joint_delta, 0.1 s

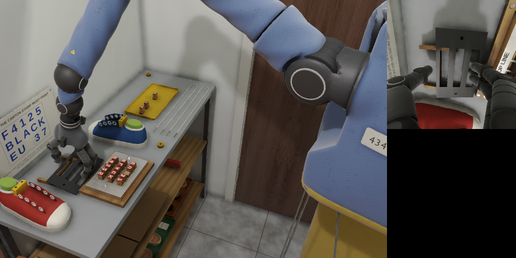R joints -8 121 -44 108 -31 5 -4, 416 -876 863, 7 -17 -98, -34 92 -19, 87, tips 0 -56 177, 15 54 178, -15 54 178. Torso joints 686. Base. Camera 856 -39 1670, -64 -47 -60, -61 80 2

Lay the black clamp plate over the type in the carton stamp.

R495493504494499498498501t500500500i500501500m500500500 B500500500
